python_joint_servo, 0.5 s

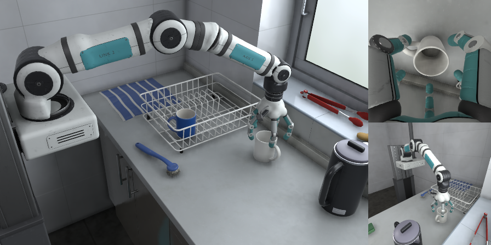R joints 15 71 49 0 60 -74, 758 -179 114, 0 0 -100, 51 86 0, 112, tips 0 -64 147, 61 -20 146, 38 52 147, -38 52 147, -60 -20 146. Torso joints 809. Camera -68 -937 882, 44 71 -56, 85 -52 0
arm.servo_j([0.253, 1.241, 0.848, 0.002, 1.047, -1.286])
arm.gripper.move(0.112)
arm.move_thumb(0.000, -0.064, 0.147)
arm.move_index(0.061, -0.020, 0.146)
arm.move_middle(0.038, 0.052, 0.147)
arm.move_ring(-0.038, 0.052, 0.147)
arm.move_little(-0.060, -0.020, 0.146)
torso.move(0.809)

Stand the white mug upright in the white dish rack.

arm.servo_j([0.254, 1.301, 0.816, 0.002, 1.019, -1.286])
arm.gripper.move(0.097)
arm.move_thumb(0.000, -0.055, 0.147)
arm.move_index(0.052, -0.017, 0.146)
arm.move_middle(0.032, 0.045, 0.147)
arm.move_ring(-0.033, 0.045, 0.147)
arm.move_little(-0.052, -0.017, 0.146)
